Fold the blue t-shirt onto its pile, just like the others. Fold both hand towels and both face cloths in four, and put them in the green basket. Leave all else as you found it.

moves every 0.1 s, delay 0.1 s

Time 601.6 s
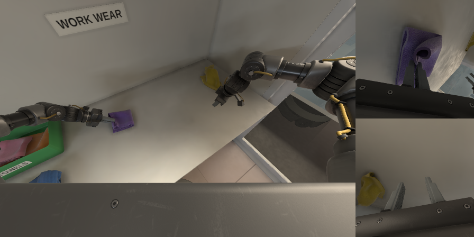C556 R553634368488594532441520421046e612553315 L394660351564572527566430528005e349570280 E500556

L500502496
L500503494500500500510
L500501495500500500505
L499499498500500500514
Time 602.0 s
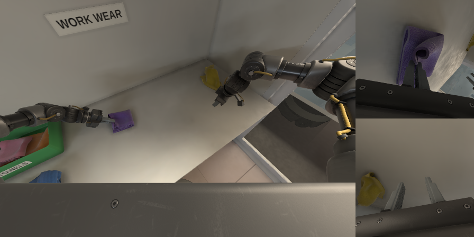C556 R553634368488594532441520421046e612553315 L394661350564572527567431528007e349570279 E500556

L499498499
L498498499500500500512
L496499498
L493499497500500500504
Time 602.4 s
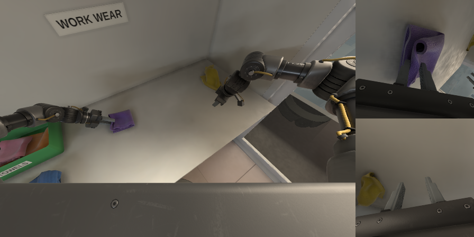C556 R553634368488594532441520421046e612553315 L393660349564572527567431528022e348569278 E500556

L491499496
L489499496500500500503
L487498495
L486496494500500500503
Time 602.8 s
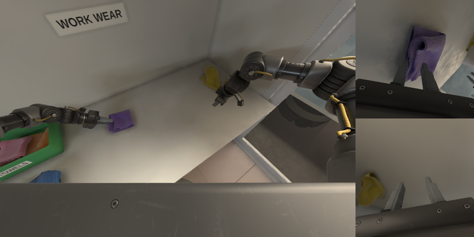C556 R553634368488594532441520421046e612553315 L389660348564572527567431528029e347568276 E500556

L487494494
L489492495499500500504
L492490496497497504500
L495488498494494509504
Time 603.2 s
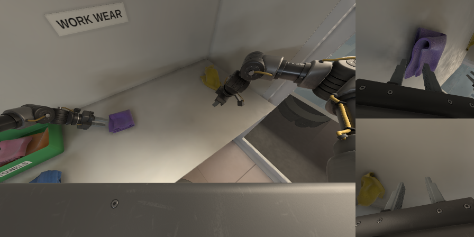C556 R553634368488594532441520421046e612553315 L384657345563573526567431529036e345566273 E500556

L498484499492493512500
L498481499491493512504
L499478499491493513500e500480505
L499478500492494512500e502481506
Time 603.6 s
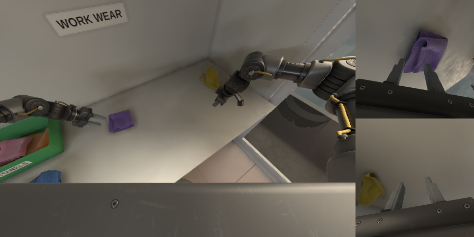C556 R553634368488594532441520422046e612553315 L383650345548585523573447543044e344558273 E500556

L500485500495496507500e501489506
L500494500
hold
hold
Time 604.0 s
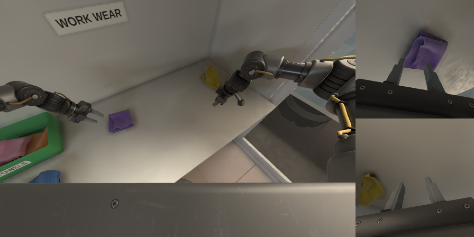C556 R553633368488594532441520421046e612553315 L382644345539590520575456550044e344555275 E500556

L505500502499501503500
L512500506497502506500
L519500510496503510500
L523500512495503512500
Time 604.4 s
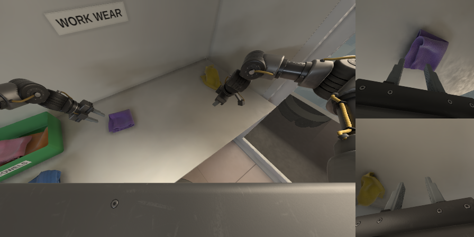C556 R553633368488594532441520422046e612553315 L385644346534592517578462549044e348554281 E500556

L525500512494503513500
L525501512493503514500
L524501511493504514500
L524501510494504514500
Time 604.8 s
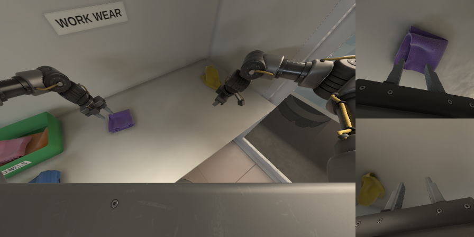C556 R553633368488594532441520422046e612553315 L396644351516598508586482548044e360552298 E500556

L522501510494503513500
L523503510494502512500
L521508509494502512500
L522513508494502512500e550499533
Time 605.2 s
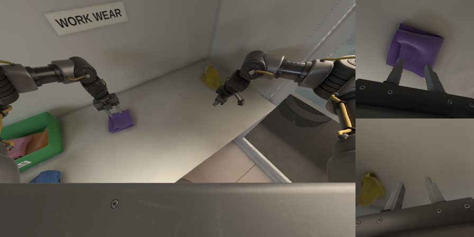C556 R553633368488594532441520422046e612553315 L405645355498600499589502545044e377551313 E500556

L521517507495502512500e552501531
L520518508496501511500e552505527
L516517505496501509500e543512518
L512513504497501507500
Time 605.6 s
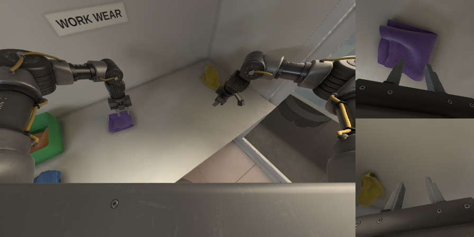C556 R553633368488594532441520422046e612553315 L413653359482598491588520542044e397554324 E500556

L506507501
hold
hold
L500500500
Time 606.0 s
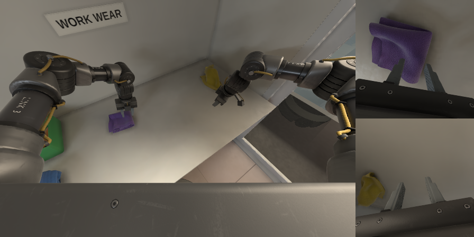C556 R553634368488594532441520421046e612553315 L416656359477597489588525541044e402556325 E500556

L500501500
L500503500
L500505500
L501508500
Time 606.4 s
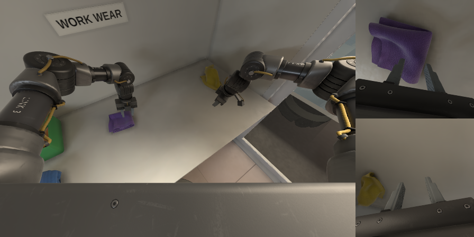C556 R553634368488594532441520421046e612553315 L416657359477597490588525541044e402557325 E500556

L501510500
L500511500
L500512500
L501512500500500499500
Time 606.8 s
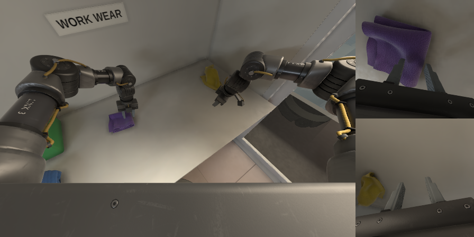C556 R553634368488594532441520421046e612553315 L416661359477597489588525541044e403560326 E500556

L501511501
L500509501
L500507500
L500504500
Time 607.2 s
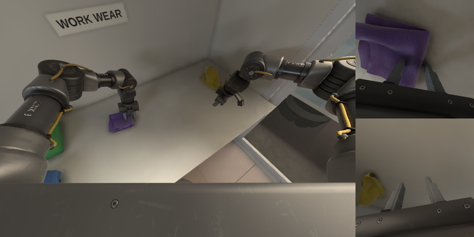C556 R553634368488594532441520422046e612553315 L416665360478597489588524541044e405563326 E500556

hold
hold
L499503499500500501496
L497503498499500503490
L496503498498500504500
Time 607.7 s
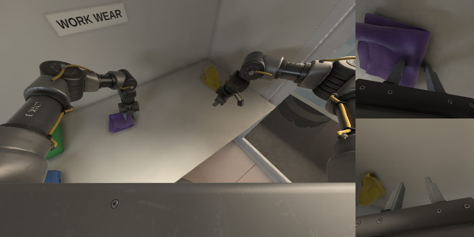C556 R553634368488594532441520422046e612553315 L416665360477597490588525541043e406563326 E500556

L496502498497500505492
L496502498497500506500
L497502498497501506491
L496502498498500505500
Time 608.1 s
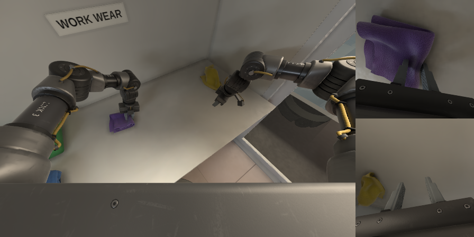C556 R553634368488594532441520422046e612553315 L414665359469594486585534540022e412564327 E500556

L496502498499500503493
L495502498499500501500
L495502498499500500492
L496502498500500500492
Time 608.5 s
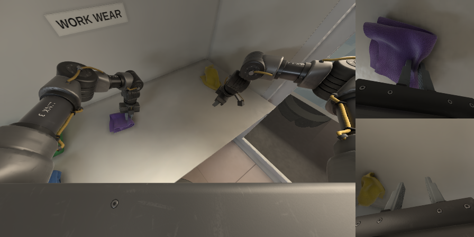C556 R553634368488594532441520421046e612553315 L413665359466593484584538539013e413565328 E500556

L498503499500500500494
L498504499500500500494
L499505500500500500495
L499505500500500499495
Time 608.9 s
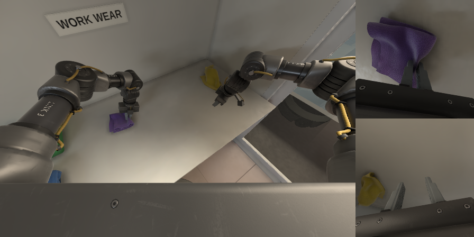C556 R553634368488594532441520422046e612553316 L413664358466593484584538540009e412564328 E500556

L499505500500501499495
hold
L499505500500500500500
hold
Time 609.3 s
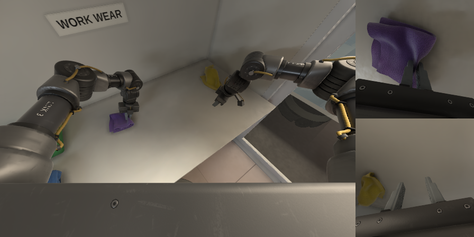C556 R553634368488594532441520422046e612553316 L413664358466593484584538539009e412564328 E500556

hold
L498502499500500499500
L496498498501501497500
L494492498501501496500
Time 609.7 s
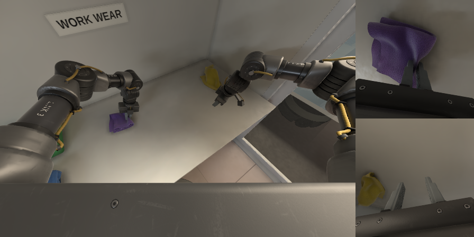C556 R553634368488594532441520422046e612553315 L413663358466593484584537539009e410563327 E500556

L492487497502500496500
L491483496502500496500
L491481495502500496500
L491481495502501496500
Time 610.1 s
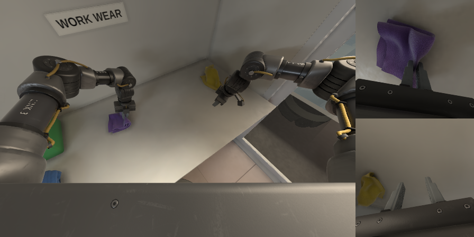C556 R553634368488594532441520421046e612553315 L410658357472595487586531540009e400557324 E500556

L490481495502501496500
L489483495502500495500
L488483494503500495500
L486482493503500495500
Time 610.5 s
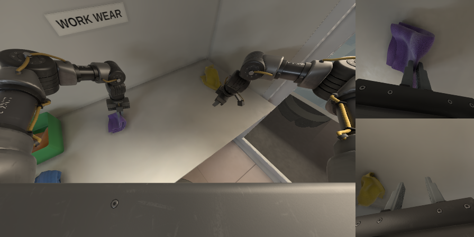C556 R553634368488594532441520421046e612553315 L405650354477597491588524540009e388551320 E500556

L486482493503500495500
L486482493503500495500e473483483
L485482492503500496500e474485482
L484482492503500495500e472488479
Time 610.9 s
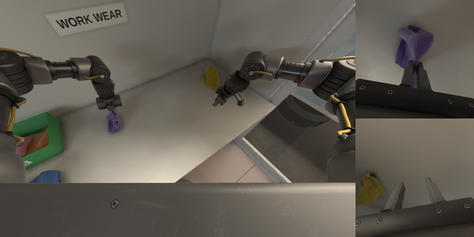C556 R553634368488594532441520421046e612553315 L399643352484599495590517541008e377545313 E500556

L483481492503500495500
L482480493504500496500
L481479493504500497500
L479478494504500498500
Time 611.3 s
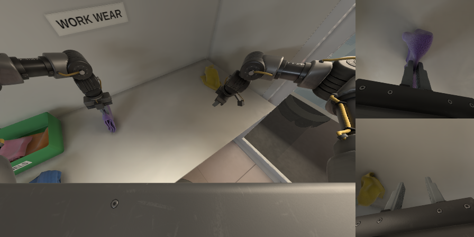C556 R553634368488594532441520421046e612553315 L392635348489599500590510542008e365540303 E500556

L478477495504499498500
L477476496504499498500
L475476496504499498500
L474476496504499499500e484484475
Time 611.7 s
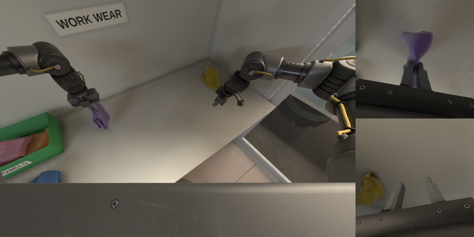C556 R553634368488594532441520421046e612553315 L382625346491599506590505543008e357536293 E500556

L473476496504499499500e486483475
L473477496505500498500e484489472
L471479495504499498500
L470481494504499499500
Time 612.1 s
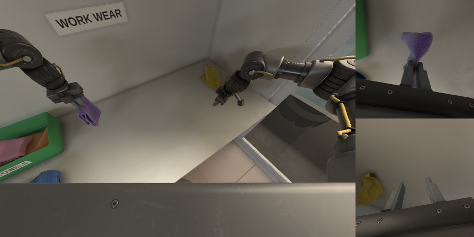C556 R553633368488594532441520421046e612553315 L371615345493599512590501544008e350531282 E500556

L473483495
L483490497502500500500
hold
hold
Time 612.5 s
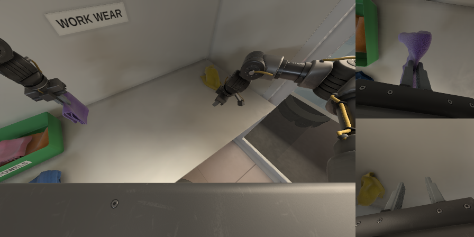C556 R554633368488594532441520422046e612553315 L362609343493599515590499544008e348531277 E500556

hold
hold
hold
L498498499
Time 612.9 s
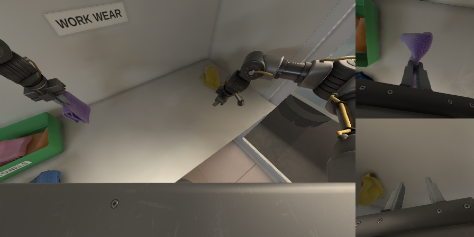C556 R553633368488594532441520421046e612553315 L362609343493599515590499544008e347531276 E500556

L487492497501499499500
L475486494502499499500
L467484491502499500500
L465484491502499501500
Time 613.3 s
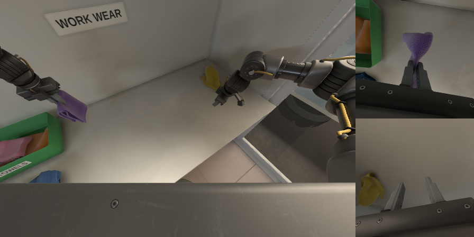C556 R553633368488594532441520421046e612553315 L355605341494598517589498545008e345531271 E500556

L464486490502499501500
L466487490502500500500
L466490489502500500500e494500483
L467492488502499501500e495498483
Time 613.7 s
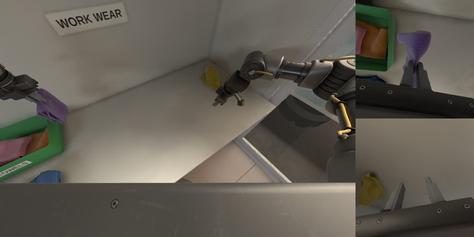C556 R553633368488594532441520421046e612553315 L340600337493598519589498545008e342532264 E500556

L467495487e496499486
L468497486501499501500e496502487
L467499485500499501500e497500490
L467499484499499502500e498499491
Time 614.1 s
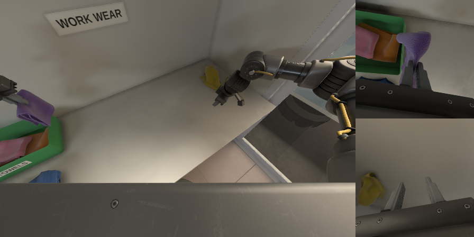C556 R553633368488594532441520421046e612553315 L326598332491597521589498546008e340532258 E500556

L467498483499499502500e498500492
L467498483e498501493
L467499483499499501500e499500495
L468500483499499502500e499501496
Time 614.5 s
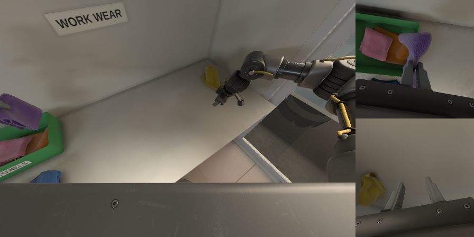C556 R553633368488594532441520421046e612553315 L312598325489598519589501547008e340532255 E500556

L470500484499499502500e500499497
L471499484499499502500e500500499
L472498484499499502500
L475499485499498502500
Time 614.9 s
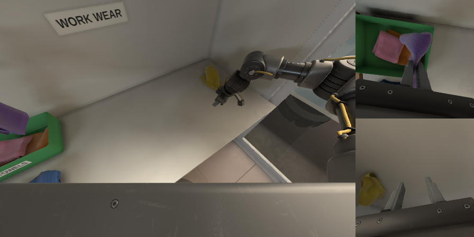C556 R553633368488594532441520421046e612553315 L299597318487598518588504547008e340532255 E500556

L477501486498499503500
L479501487498499505500
L480502487497499506500
L481503488497499506500e499506499
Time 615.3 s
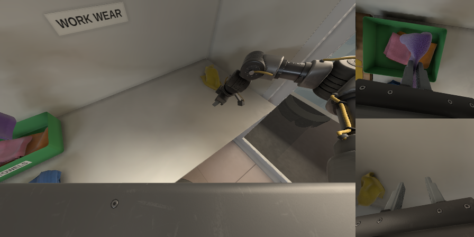C556 R553633368488594532441520421046e612553315 L290598312482597515587509548008e340533255 E500556

L482504489497499506500e498510502
L483505489497498505500
L484506489497498506500
L485506491497499506500
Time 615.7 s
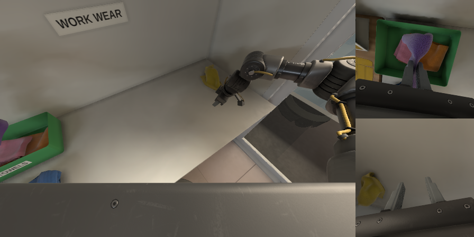C556 R553633368488594532441520421046e612553315 L282600307475596511586517549008e339536255 E500556

L489505493498500505500e498508498
L492503495498500504500e499507498
Le499504499
L499500500499499502500
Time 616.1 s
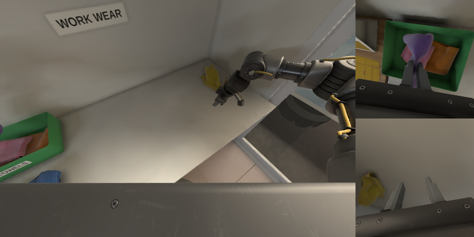C556 R553633368488594532441520421046e612553315 L278602304469595508584523548008e339538255 E500556

L500499500
hold
hold
hold
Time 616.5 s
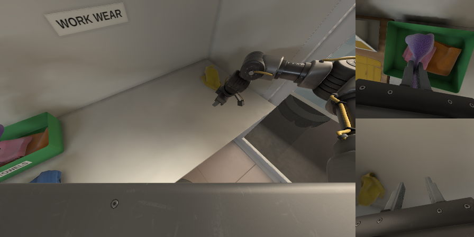C556 R553634368488594532441520421046e612553315 L278602305468595507584524549008e339538255 E500556

hold
hold
hold
hold
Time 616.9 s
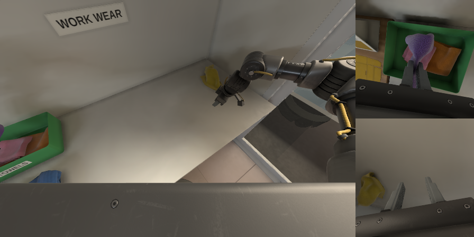C556 R553634368488594532441520421046e612553315 L278602305468595507584524549008e339538255 E500556

hold
hold
hold
hold
